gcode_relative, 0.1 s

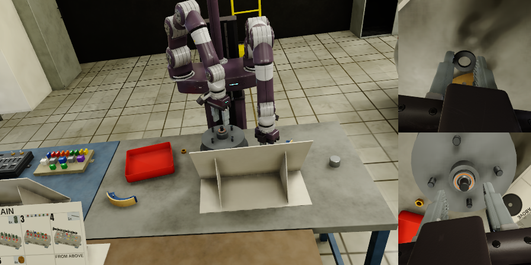R 369 3 1049, 0 0 -100, 69 72 0, 51. L 426 193 899, 1 0 -100, -68 -73 0, 30. Base. Camera 1538 94 1773, -82 -14 -55, -7 99 -15

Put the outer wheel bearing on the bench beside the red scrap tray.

T1 G91 G1 X0.0 Y0.0 Z-2.9
T2 G91 G1 X-0.1 Y0.5 Z-2.9 A0.0 B0.0 C0.0 S0.6
